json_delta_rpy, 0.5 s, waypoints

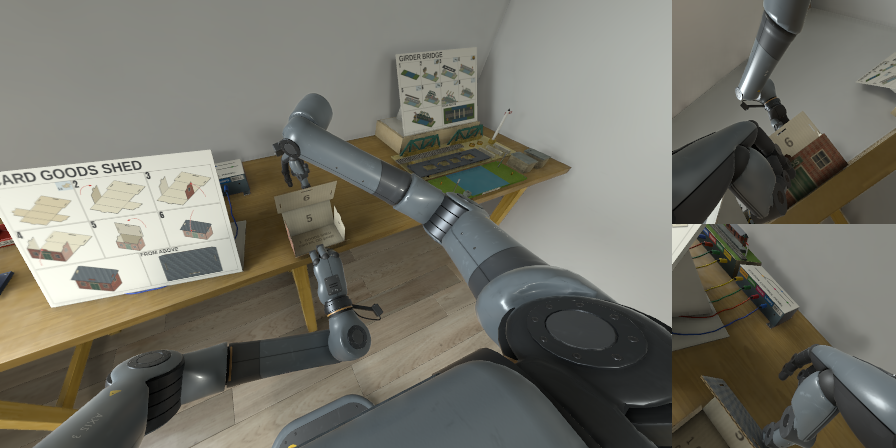R 657 -120 132, -15 -5 -99, 95 28 -16, 41, tips 17 7 124, 27 85 125, 6 44 74, -13 40 66. L 475 -129 35, 93 -1 -38, -38 0 -93, 0, tips 24 -44 81, 23 -47 124, 6 -43 75, -13 -40 67. Base. Head -21 46. Camera 125 -29 520, 65 -25 -72, -36 -93 0

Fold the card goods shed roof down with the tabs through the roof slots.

{"right": {"position": {"x": -69.5, "y": -3.1, "z": -33.5}, "rotation": {"roll": -4.2, "pitch": 13.7, "yaw": -0.6}, "thumb": {"thumb_x": 0.1, "thumb_y": -0.6, "thumb_z": 0.0}, "index": {"index_x": 0.1, "index_y": -0.2, "index_z": 0.0}, "middle": {"middle_x": 0.0, "middle_y": 0.0, "middle_z": -0.5}, "ring": {"ring_x": 0.0, "ring_y": 0.0, "ring_z": 0.5}}, "left": {"position": {"x": 3.3, "y": 0.5, "z": 1.8}, "thumb": {"thumb_x": 0.1, "thumb_y": 0.4, "thumb_z": -0.6}, "index": {"index_x": 0.1, "index_y": 0.2, "index_z": 0.3}, "middle": {"middle_x": 0.0, "middle_y": 0.1, "middle_z": 0.0}, "ring": {"ring_x": 0.1, "ring_y": 0.3, "ring_z": 0.0}}, "base": {"forward": 0.1, "left": 0.0, "turn_left": 0.0}, "head": {"pan": 0.2, "tilt": 0.0}}
